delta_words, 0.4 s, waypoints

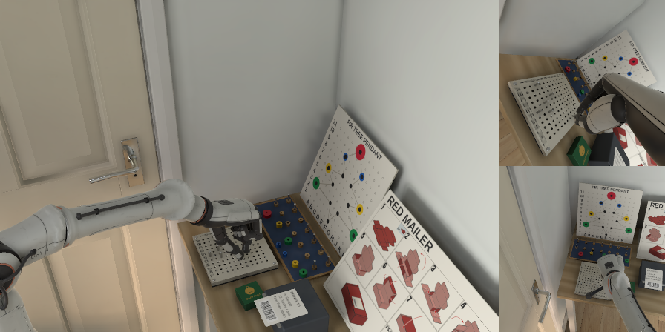R -39 1097 1080, 25 96 -10, 69 -10 72, 0, tips 22 56 176, 23 78 177, 9 63 92, -15 60 81, -31 59 74. Base. Camera 1169, -1 61 79, 100 2 0

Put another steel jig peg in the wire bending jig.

R left 40 down 14 near 20 tipnear 1 tipleft 1t501504499i501496499m500499500r500500500l501500501 B500500500
